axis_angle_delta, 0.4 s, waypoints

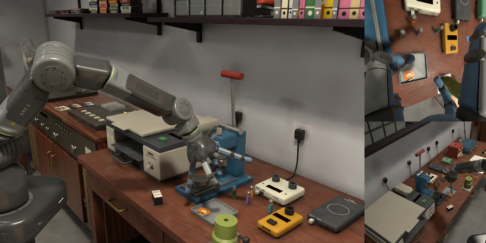R 651 166 122, 52 1 -85, 1 -100 0, 63, tips 0 -40 142, 111 0 132, 0 40 142, -111 0 132. Camera 685 -825 617, -14 94 -30, 99 15 -1

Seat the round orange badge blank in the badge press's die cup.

position: 0.4 -0.2 -0.6; rotation: -0.25 -0.97 -0.04 0.3; gripper: 6.3; thumb: 0.0 0.1 -0.2; index: 0.4 0.0 -0.4; middle: 0.0 -0.1 -0.2; ring: -0.4 0.0 -0.4
